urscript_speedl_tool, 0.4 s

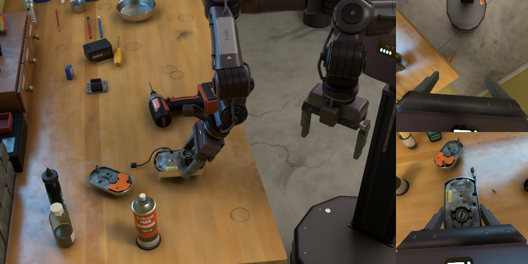R -61 1022 1041, -57 82 -4, -7 0 100, 79. L 259 804 873, 0 100 0, 81 0 -59, 110. Camera 1070, -2 66 75, 100 3 0

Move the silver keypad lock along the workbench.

speedl(in_tool([-0.111, -0.087, -0.078, 0.00, 0.00, 0.00]), a=5) # right
rq_move(95) # right
speedl(in_tool([0.000, 0.000, 0.000, 0.00, 0.00, 0.00]), a=5) # left
rq_move(0) # left
